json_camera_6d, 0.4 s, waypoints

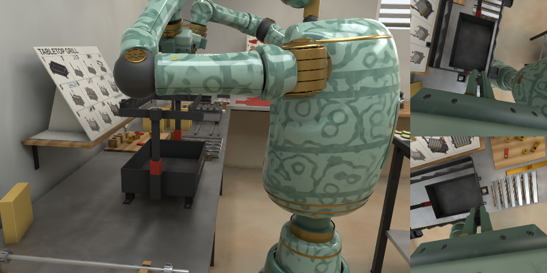R -63 -263 1254, -26 93 27, 10 -26 96, 9. L -90 -178 943, 1 78 63, 99 6 -9, 7. Base. Camera 484, 3 -96 -27
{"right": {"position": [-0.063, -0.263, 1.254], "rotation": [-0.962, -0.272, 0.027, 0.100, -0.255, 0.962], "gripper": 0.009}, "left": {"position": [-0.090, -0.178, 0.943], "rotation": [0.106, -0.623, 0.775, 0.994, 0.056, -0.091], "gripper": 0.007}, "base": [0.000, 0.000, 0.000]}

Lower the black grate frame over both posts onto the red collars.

{"right": {"position": [-0.064, -0.201, 1.270], "rotation": [-0.961, -0.277, 0.022, 0.097, -0.258, 0.961], "gripper": 0.000}, "left": {"position": [-0.090, -0.117, 0.960], "rotation": [0.121, -0.626, 0.771, 0.993, 0.080, -0.090], "gripper": 0.000}, "base": [0.000, 0.000, 0.000]}
